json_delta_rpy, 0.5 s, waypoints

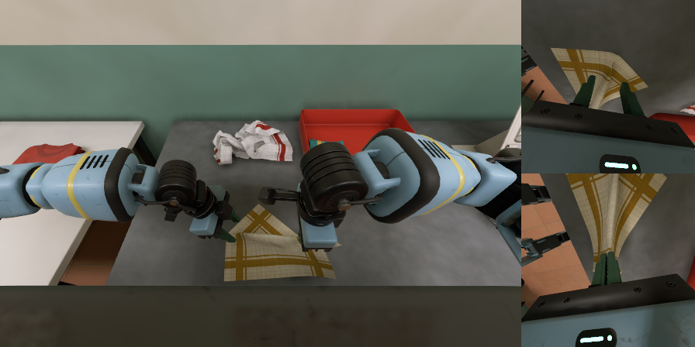R 319 -92 143, 0 0 -100, 100 0 0, 1. L 370 73 61, -5 -41 -91, 99 -14 1, 45. Base. Head 0 52. Camera 160 0 563, 62 0 -79, 0 -100 0

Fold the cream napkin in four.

{"right": {"position": {"x": 0.0, "y": 0.1, "z": -0.1}, "grip": 0.00}, "left": {"position": {"x": -0.2, "y": -8.6, "z": -14.5}, "rotation": {"roll": 0.0, "pitch": 0.3, "yaw": 0.0}, "grip": 0.36}}
